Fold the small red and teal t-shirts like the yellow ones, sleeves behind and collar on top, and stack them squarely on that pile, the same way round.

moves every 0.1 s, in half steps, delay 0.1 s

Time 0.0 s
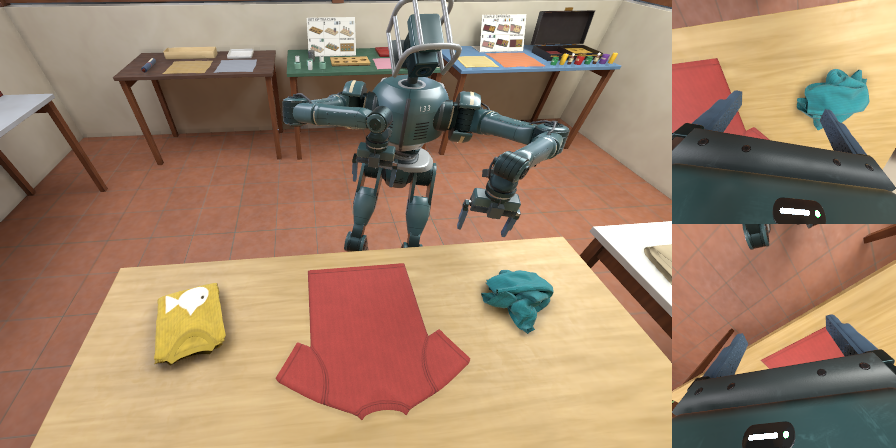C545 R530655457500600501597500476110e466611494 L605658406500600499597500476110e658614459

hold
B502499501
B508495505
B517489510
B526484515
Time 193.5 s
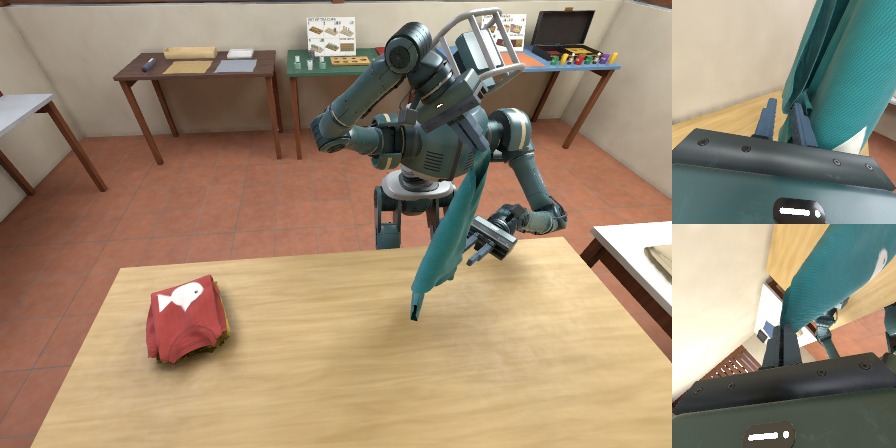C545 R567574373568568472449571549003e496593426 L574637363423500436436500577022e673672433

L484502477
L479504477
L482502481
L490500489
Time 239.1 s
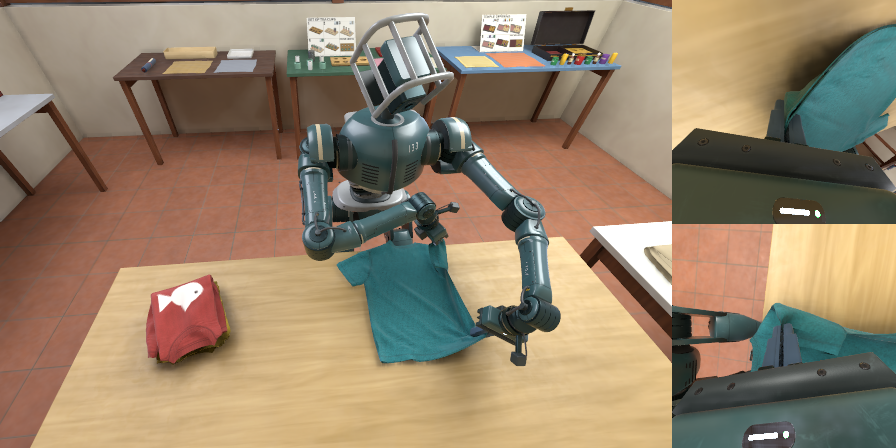C545 R583690424543588520543500410002e490652388 L596703350472593524410466527003e630645409

R469484496 L488496497511466490500
R469486496 L487498498511466490500
R466490497501500503500 L485498497509466489500
R464494496 L485500497509464489500
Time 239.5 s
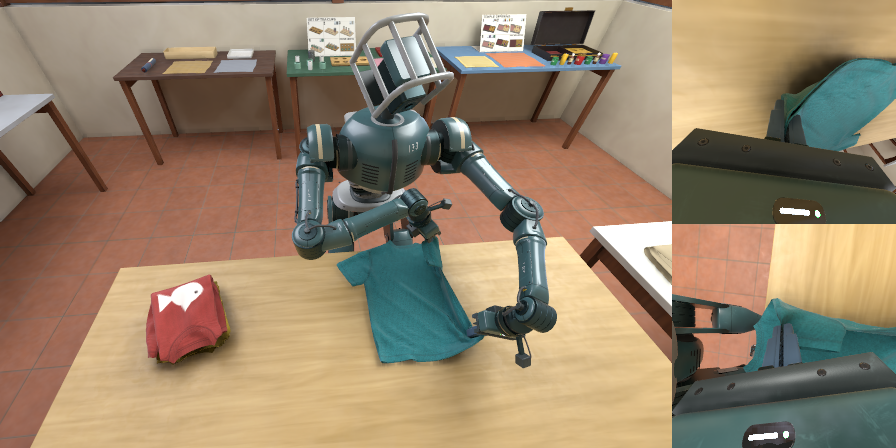C545 R575686423542589520543500410002e482649387 L593702349473593524404473496003e628644408

R463496495499498502500 L488500497510464492500
R463500495499498502500 L487500498510466492500
R464502496 L485500497511466490500
R463506497501500503500 L485502497511466490500
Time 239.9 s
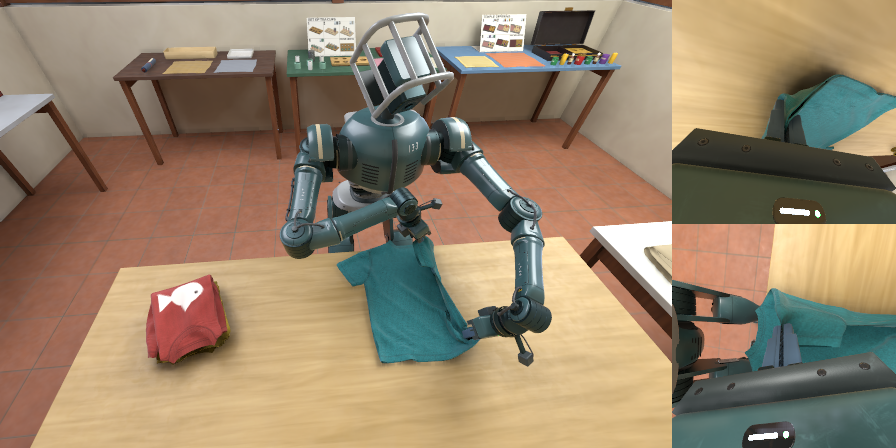C545 R567686422541589520544500410002e474649387 L590702348472593524407480469003e626644407

R464510496 L488502497511464490500
R466512497499498502500 L488502497509464489500
R467514495499498502500 L488502497508466491500
R469518496 L488504497510466492500
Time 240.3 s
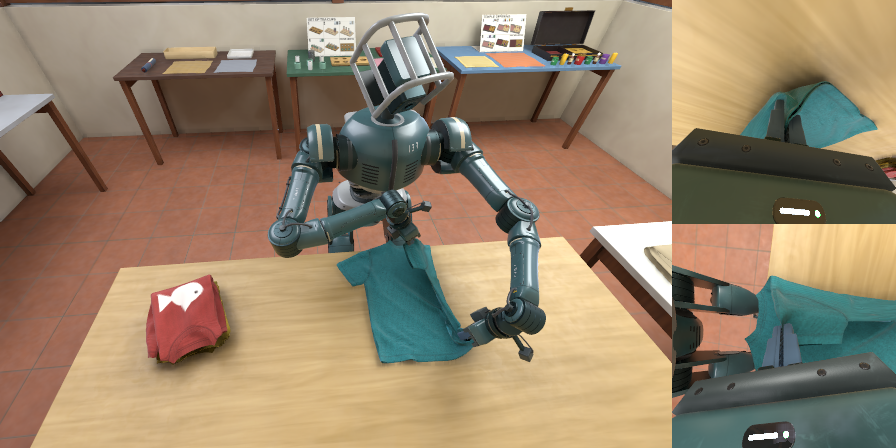C545 R559688421539590520545500410002e466650389 L587702348472593524418490444003e625644406

R472520496499500502500 L489506498511466490500
R473522497 L489504498511466490500
R475522498 L489504498509464489500
R479524498501498503500 L492504497509464489500e495492497
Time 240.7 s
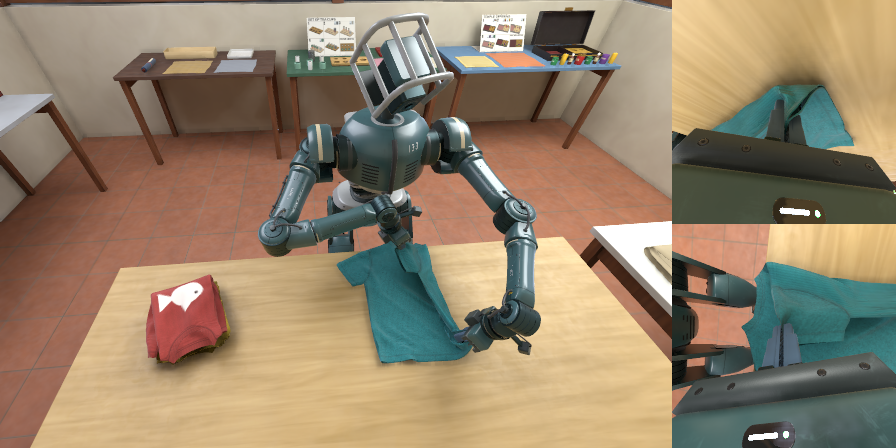C545 R553693420539590519544500410002e459652391 L584703348472593524435501424003e623644405

R482524498 L492504497511466490500
R482526498499500502500 L494504498510466492500
R484526499 L494506498510466492500
R489524498 L496506499511466490500
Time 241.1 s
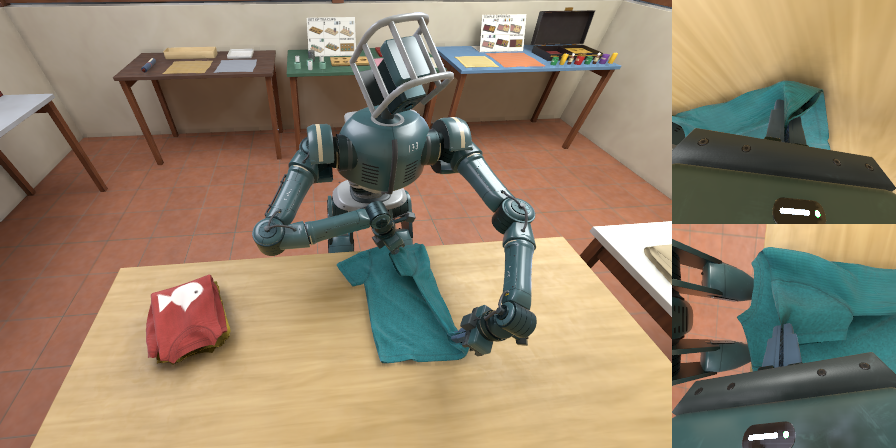C545 R549698420538591519545500411002e456653393 L583704347472593524454509412003e621644405

R491526499 L496504499511464490500
R491524499499500502500 L497504498509464489500
R493522500 L498504499509466489500
R496522499 L498504499511466490500
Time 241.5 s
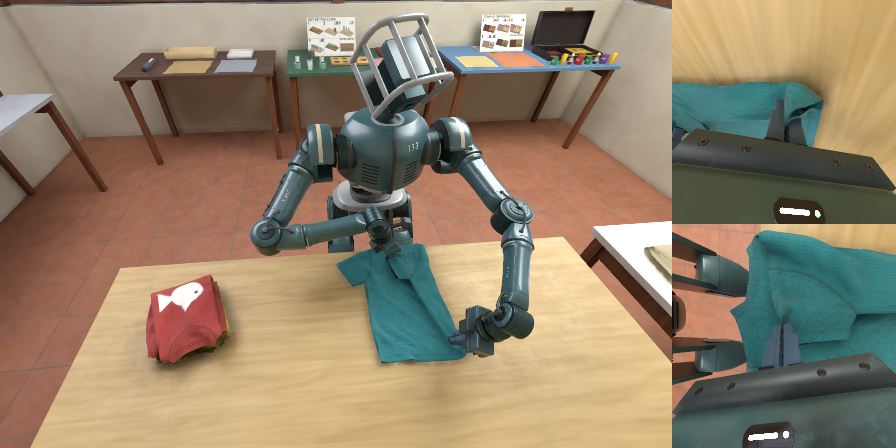C545 R547704419537591518545500411002e453656395 L582706347472593524483521404003e620644404

R496522499 L498504499511466490500
R498518499499498502500 L500506500511466490500
R500516500 L500504500508468491500
L500502500506480494500
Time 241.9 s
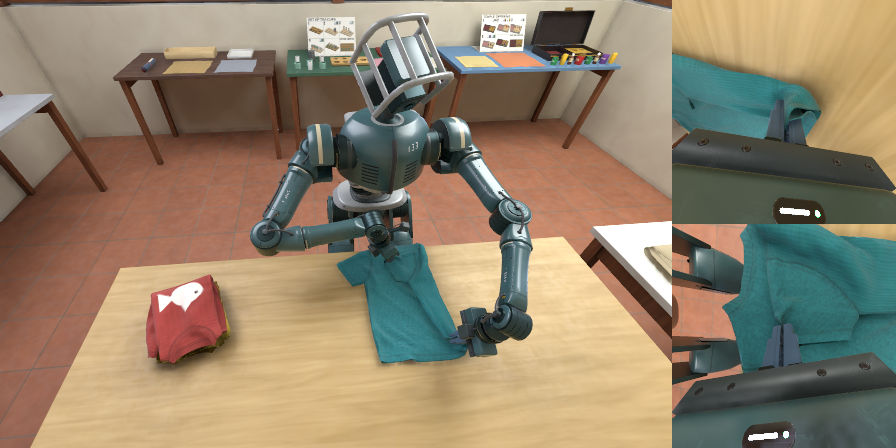C545 R547708419536591518546500411002e453658396 L582707347472593525510528405003e619644404

hold
R500500500 L500500500500498500500
hold
hold
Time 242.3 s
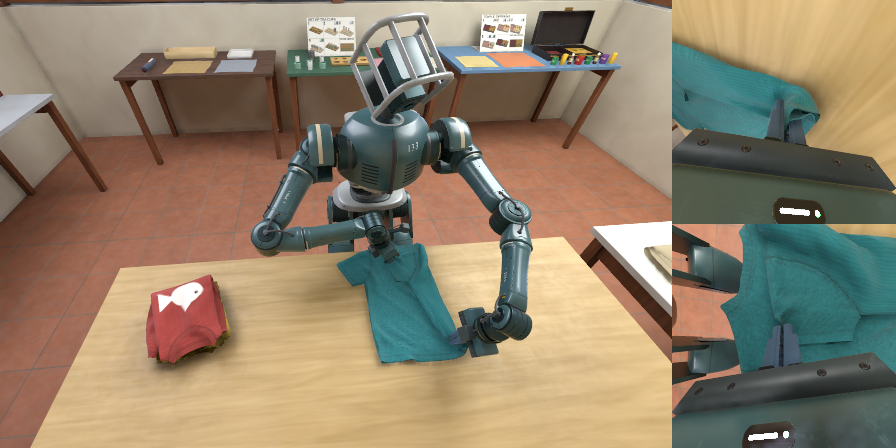C545 R547708419536591518546500411002e453658396 L582706347472593525513529405003e620644404

R508482503
R517464504 L501498498
R521458504502500501500
R524460504e529478481 L498498499
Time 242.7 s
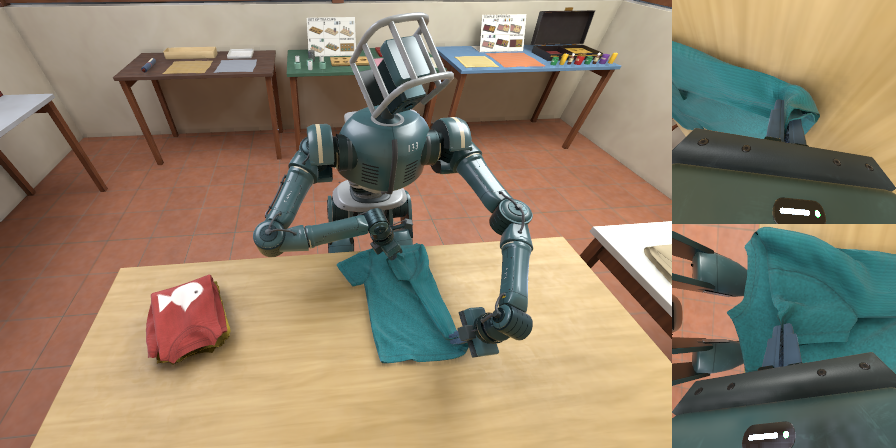C545 R549703420536591518546500411002e456657394 L582706347472593525513529405003e620644404

R527466506e534480481 L498498499
R530468505
R537470505 L500498500
R545474508
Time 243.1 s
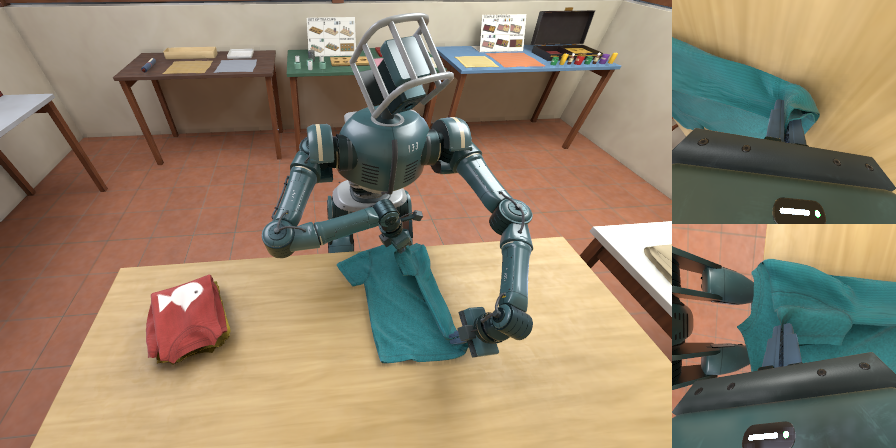C545 R556696421536591519545500411002e463653390 L582706347472593525513529405003e619644404

R549476509 L500498500
R551476510
R542482509 L498500499
R529490507 L498500499
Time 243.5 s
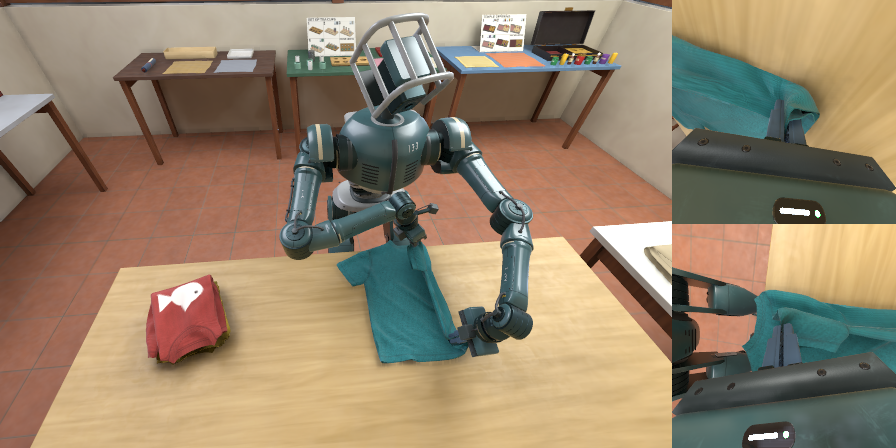C545 R567690423536592519546501411002e478650387 L582706347472593525513529405003e620644404

R508500503 L498500499
R491508499 L498500499
R478518497
R471524497 L498500499
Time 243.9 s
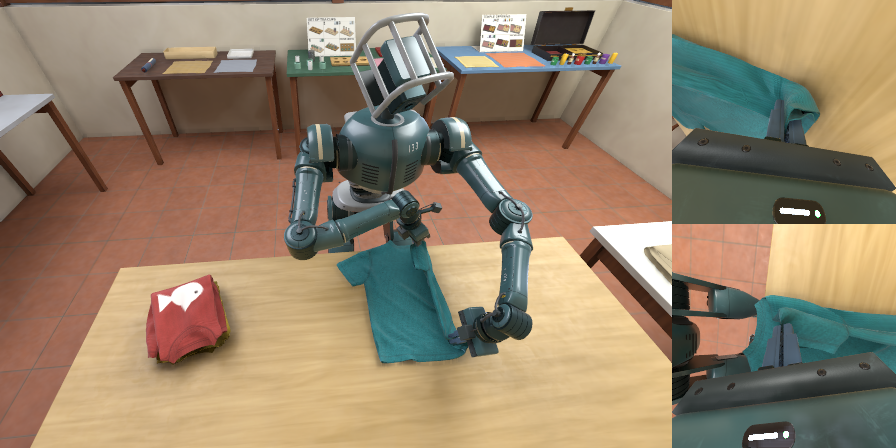C545 R566692423536591519545500411002e477651387 L581706347472593525513529405003e619644404

R468528498 L498502499
R471530497 L497502501
R475530498 L497502501
R479530498 L498502499
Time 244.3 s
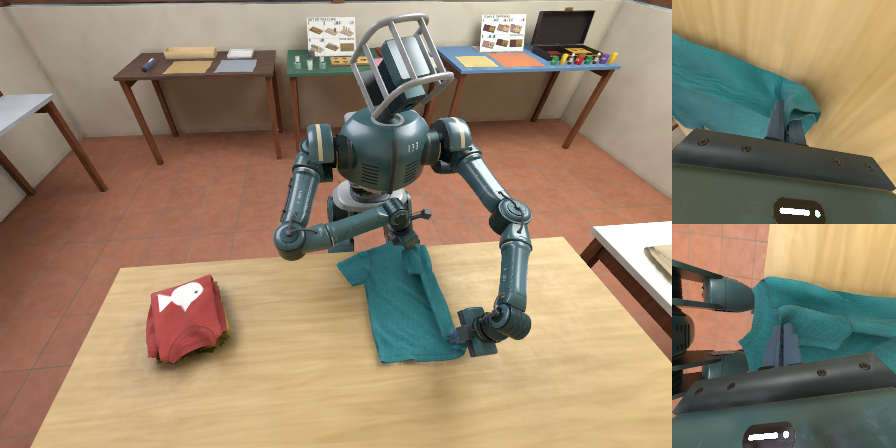C545 R560698422536591519546500411002e469654389 L581706347472593525513529405003e619644404

R481532500 L497502498
R484534499 L496502499
R486536500
R488534500 L498504499
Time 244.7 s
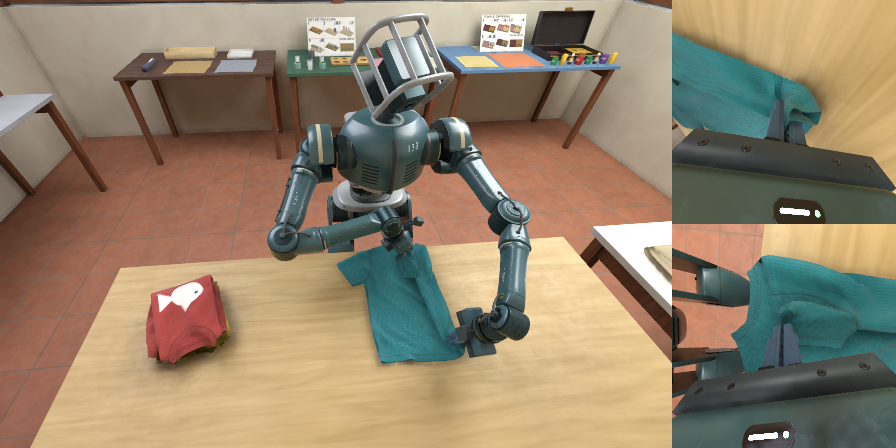C545 R557704422536591519545500411002e465657391 L580706347472593525513529405003e618644404

R493522500
hold
R499500502
hold
R497500501
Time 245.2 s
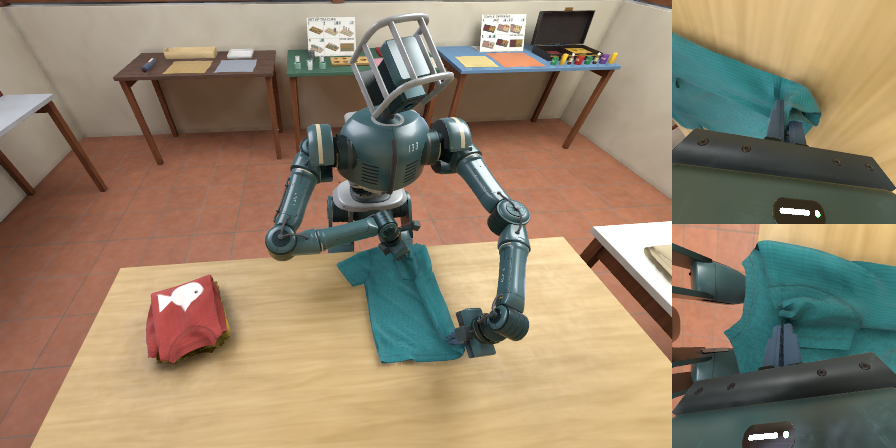C545 R555708422536591519545500411002e463659393 L580707347472593525513529405003e618644404

R491500499
R485498497
R485496497
R489498498500500500510 L500500500500500500510
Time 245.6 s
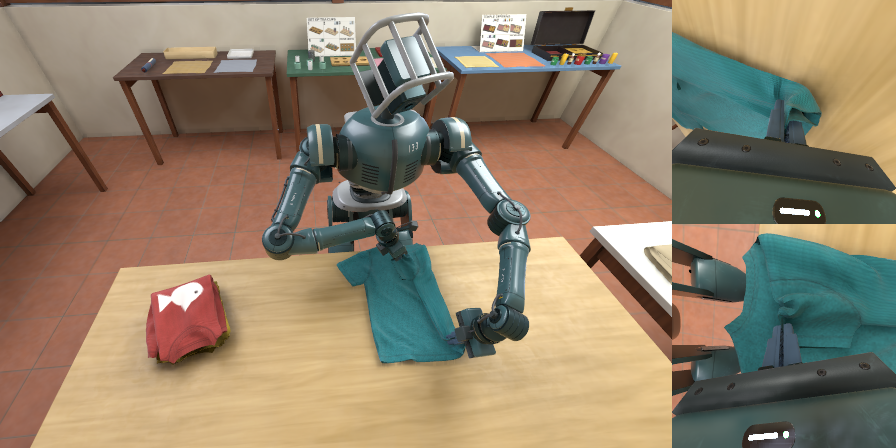C545 R553708422536591519545500411002e460659393 L580707347472593525513529405003e618644404

R496500499500500500507 L500500500500500500507
hold
hold
R500500500500500500509 L500500500500500500511
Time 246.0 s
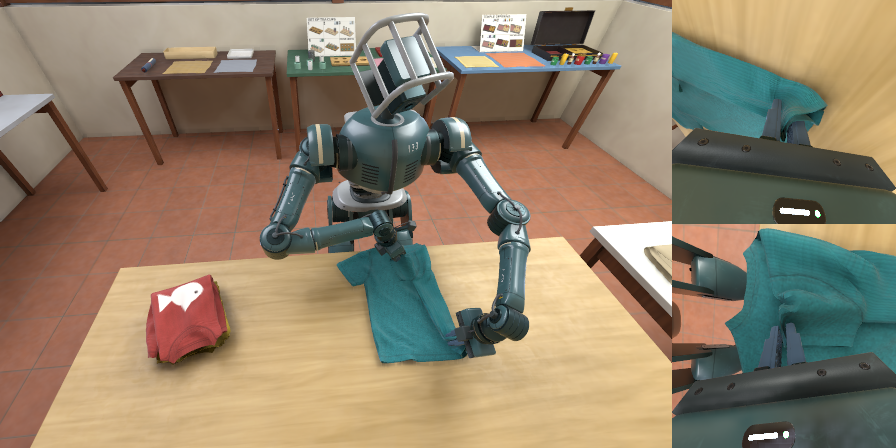C545 R552708422536591519545500411009e460659393 L580707347472593525513529405010e618644404

hold
hold
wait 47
R500498500500500500503 L499500497498500499500
R497488498 L501498491494500498500
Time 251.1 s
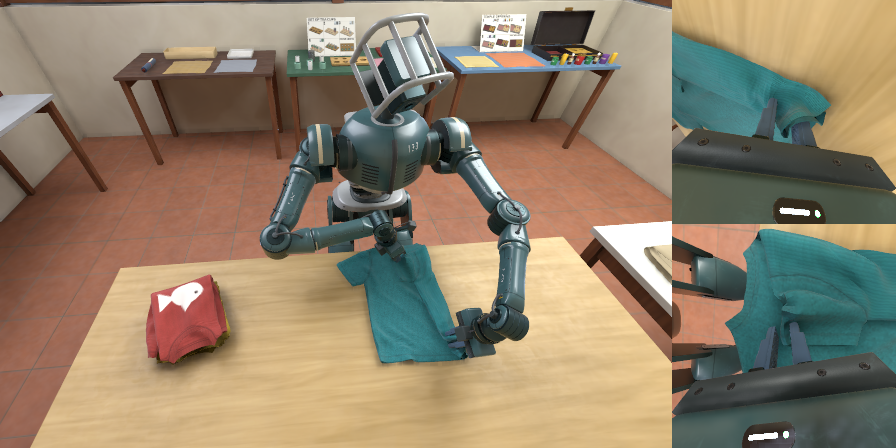C545 R552708422536591519545500411018e460659393 L580707347472593525513529405021e618644404

R492478497 L501494484488500500500
R487466494 L504488476487500498500
R484456492500500500503 L504484472487500498500
R481456490 L503482473487500498500
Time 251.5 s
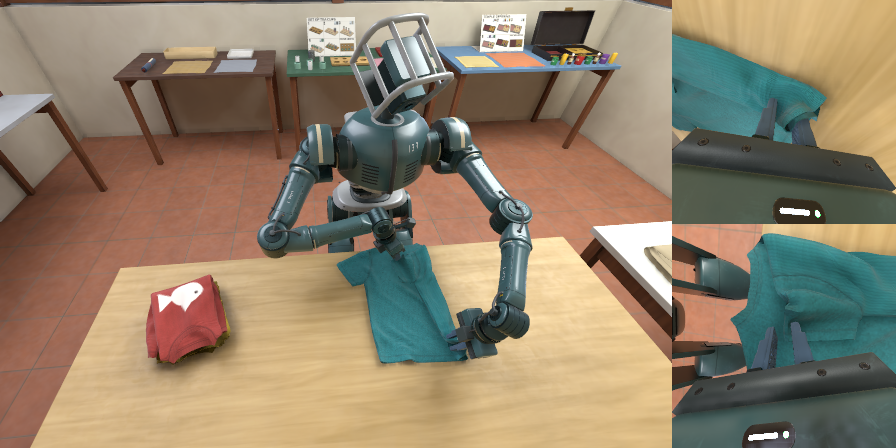C545 R551703421536591519545500411021e458656393 L580705344473594518513523403021e619643404

R477466487 L503478481487500498504
R474476478498508503500 L505468492486500496500
R468484465494514506504e470472506 L508458498487500494500
R459490446493518507500 L509456501487500494500
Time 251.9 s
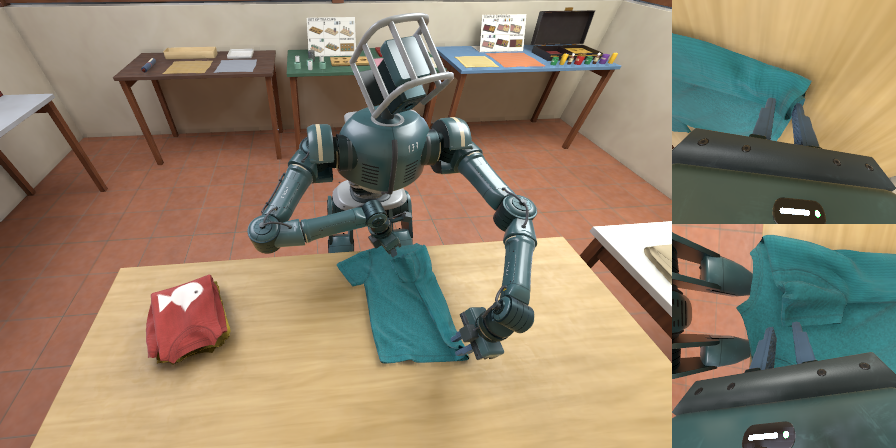C545 R545695416536592516542500409027e451649394 L581699339475597507514511402025e624638405

R454492439495516508500 L509458501487500494500
R470494459497510505500 L506476502
L503492499498500499500
R501502498
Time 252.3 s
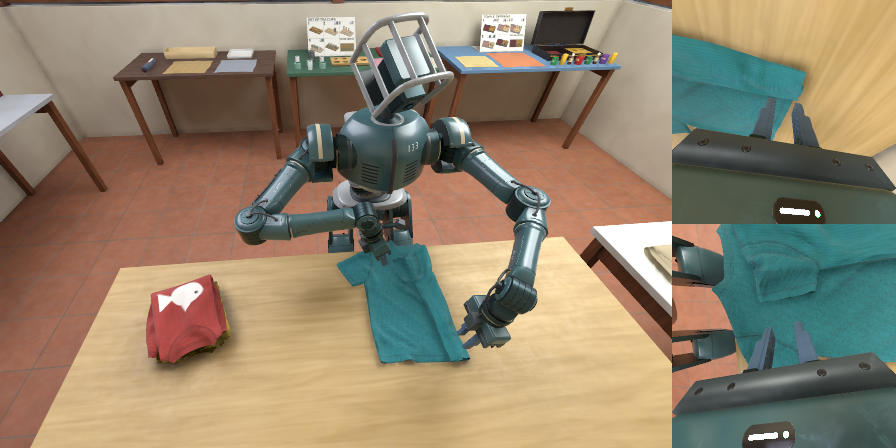C545 R537693407533594510533498406028e445646396 L583692340479598500514503401025e628635407

hold
hold
hold
R479496460498508503503 L500494540498508499503
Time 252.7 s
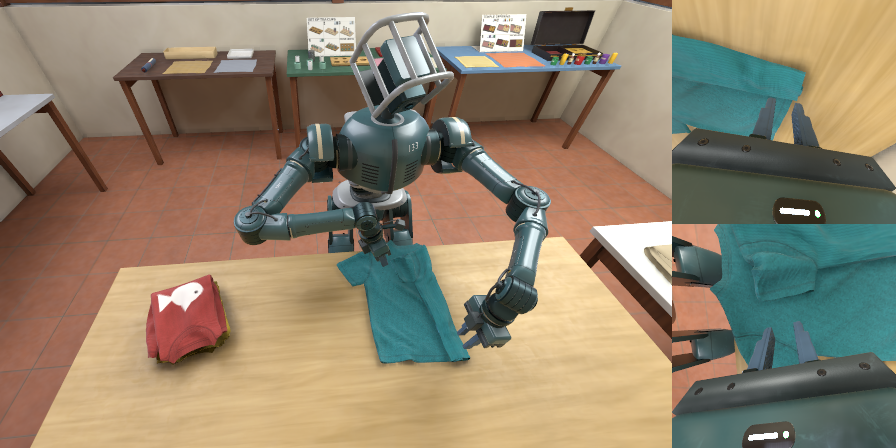C545 R538694407533594509533498406028e445646396 L583692340479598500514504401025e628635406

R458494418496516507504 L498486580497516498505
R454492405493518507500 L498482594495520497500
R459494409493516507500 L496486593496520495500
R473496413495518508500 L495490588498518496500
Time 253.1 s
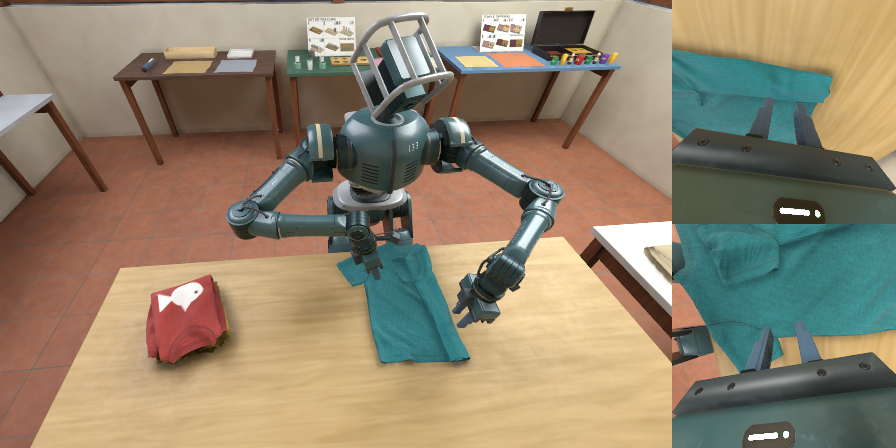C545 R529692388529596502522495403032e439643399 L582689358482598499501499400030e642632415

R486498419495518508503 L494490585497518498503
R498500422495510508500 L494490582497520498500
R508500422499504509500 L493492577498520496500
R513502422501500510500e548488471 L493494569498520496500
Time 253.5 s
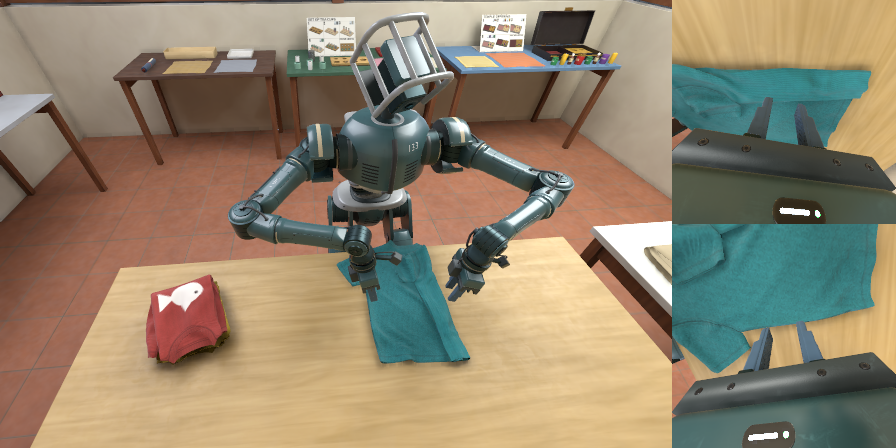C545 R528692370522597497514494401035e444641395 L581686376484599499486496401033e650631421

R514506423499500509500 L492496564498520496504
R513506425499500509500 L492498559497518498500
R512508427501502510503 L492498552497518498500
R512508434499502509500 L491500547498520496500
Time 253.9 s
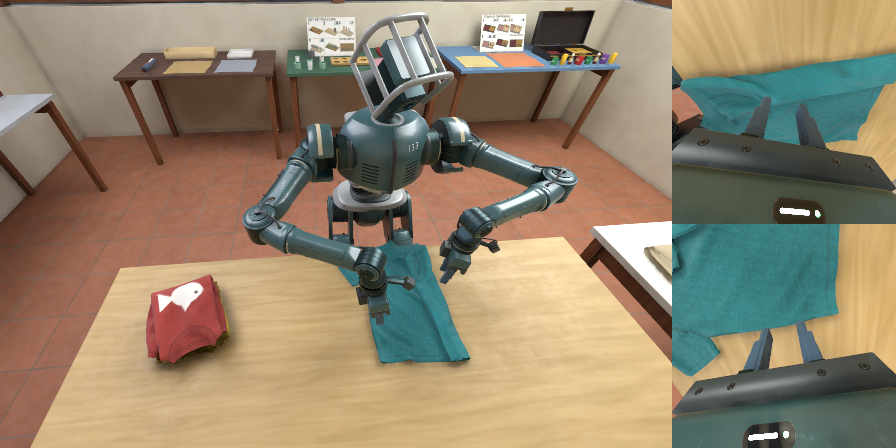C545 R530694353515599498514496401038e456640390 L579686389486599498472494404037e654630425

R513508444499500509500 L484502542501520496500e499490497
R509508458499500509500 L476502540501520496500
R508508469499500509500 L469504537499520497500
R505510482500500507500 L460508536499520497500
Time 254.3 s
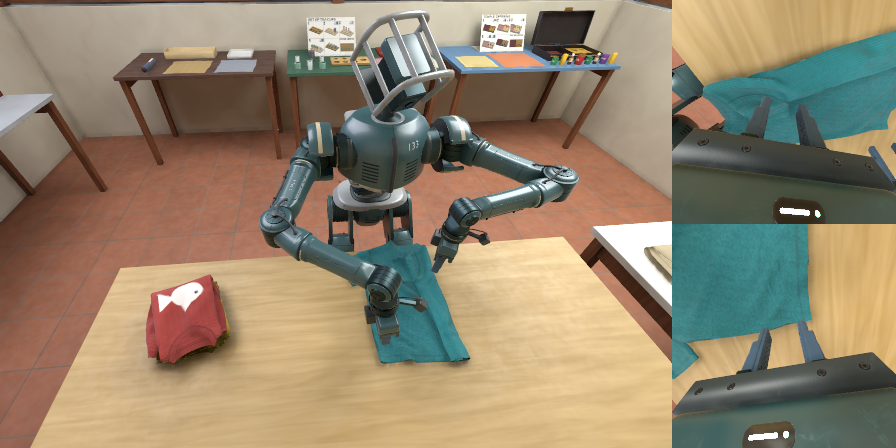C545 R533696343508600498514497401038e466638387 L574687398489599499458494410037e652629423

R505508489 L454508534501520496500
R504508493501500503500 L446508531501520496500
R504508493 L439510527499520497500
R504508493501500503500 L433514525499520497500
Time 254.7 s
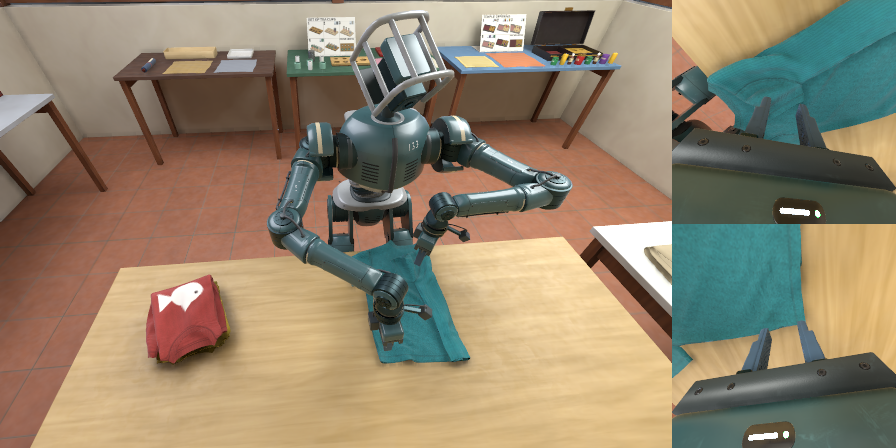C545 R533697342506600499514498401038e469639386 L564688404492600500446495416037e645629417

R504508493 L428514522499520494500
R505508496501500503500 L421516518499520494500e414502453
R505508496501500503500 L416518514499520497500e409504460
R505508496501500503500 L413518512499520497500e403506465
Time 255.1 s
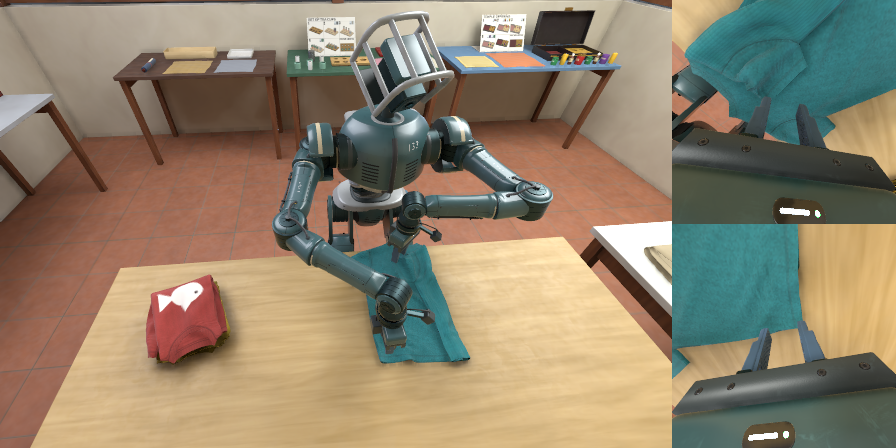C545 R535699340504600499514499401038e473640386 L545692409496600501432497427037e623631404

R505506496501500503500 L410518510499520497500
R504506498501500503500 L406520505499520497500
R504508498501500503500 L402524500499520497500
R503510499501500503500 L398526495498520496500
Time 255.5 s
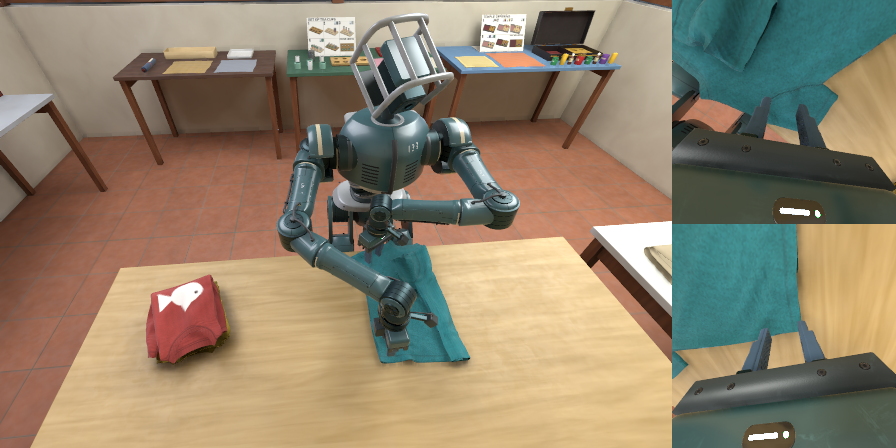C545 R535701340502600500514499401038e475640385 L527696411498600501423499437037e605633400

R504510501501500503500 L405526492497520498500
L441516495
hold
hold
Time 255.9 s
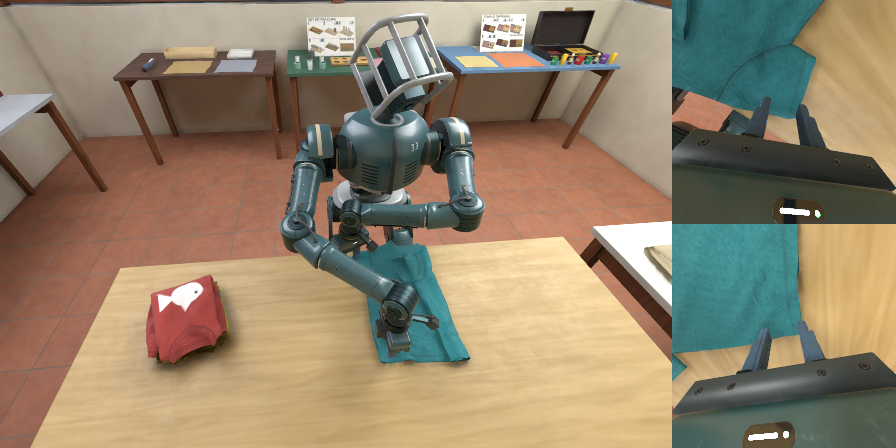C545 R536702340500600500514500401038e477641385 L511700410500600500416500446037e585636401

hold
R491516499 L498516503
R486530500 L496530507
R486532500 L496532507
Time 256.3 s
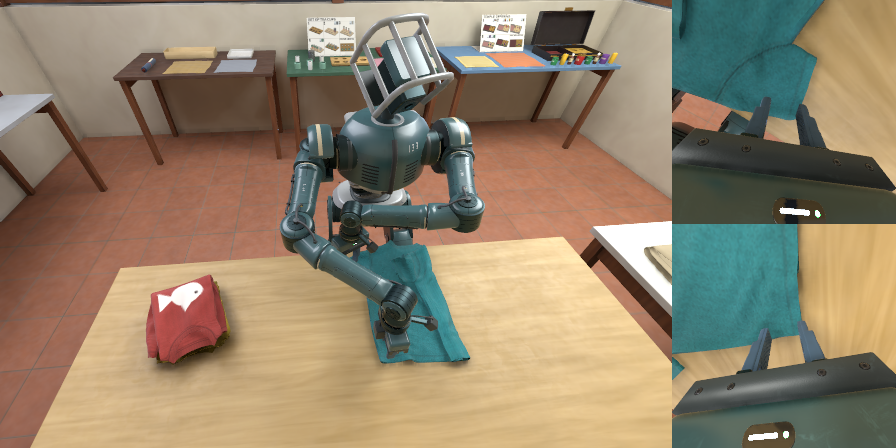C545 R534705340500600500514500401038e476642386 L511704410500600500416500445037e585637401

R490526501 L497526505
R494520501 L498520503
R498514499 L500516500
R501512498 L500512500
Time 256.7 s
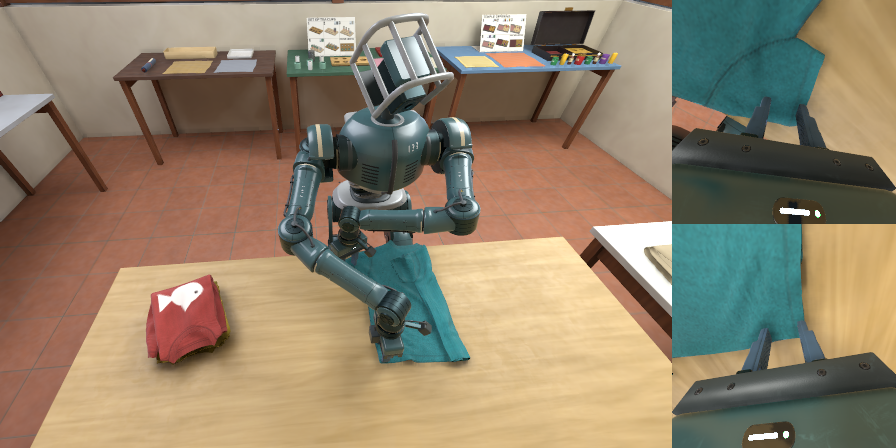C545 R533710340500600500514500401038e475645386 L510708411500600500416500445037e584640401

R500510500 L500510500
R499508502 L500508500
R500506500
hold
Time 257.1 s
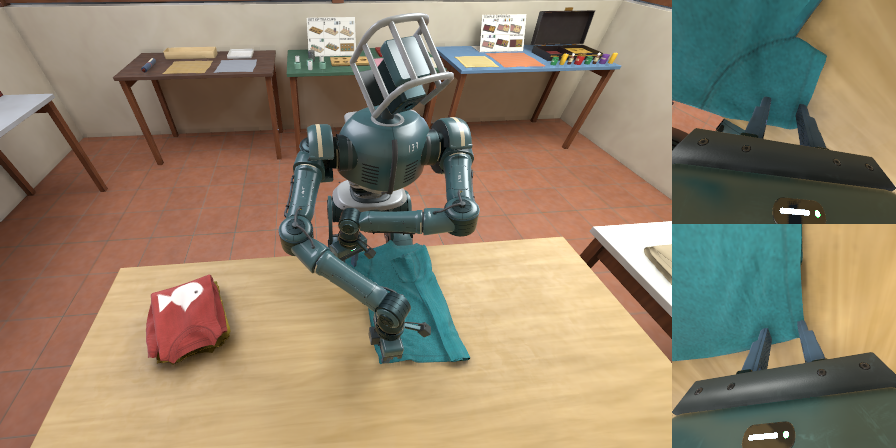C545 R533711340501600500514500401038e475645386 L510710411500600499416499445037e584641401

hold
R499506502500500500495 L503506499501502498497
R499506504500500500490 L503506502501502498492
R498508506 L505506503
R498508506502500501490 L508506503500500500495
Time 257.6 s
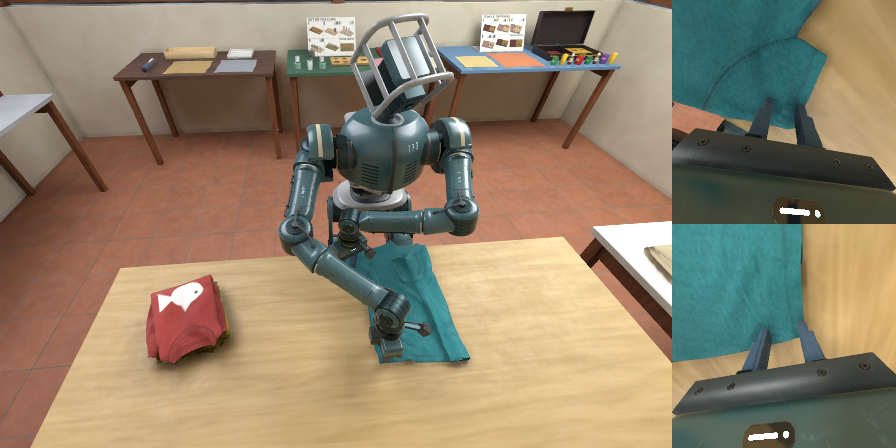C545 R533711340501600500514499401038e475645386 L511710411500600499416500446029e584640401

R498506506502500501490 L508506503
R498506506500500500490 L506506502501500498495
R498508506 L505506503
R498508506502500501496 L507506504501500498495
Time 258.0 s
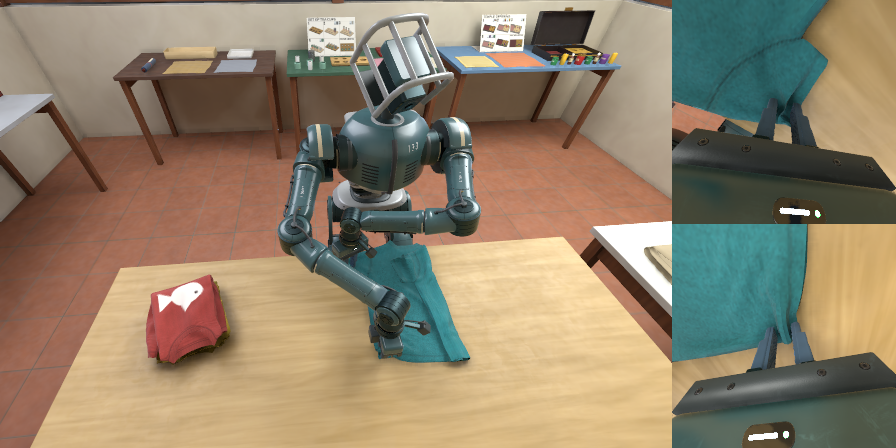C545 R533711341500600500514500401018e474645386 L511710412499600499416499446019e585640401

R498506506 L508506503
R498508506502500501496 L508506503501500498496
R497508508 L508506503
R497508508500500500497 L508506503501500498497
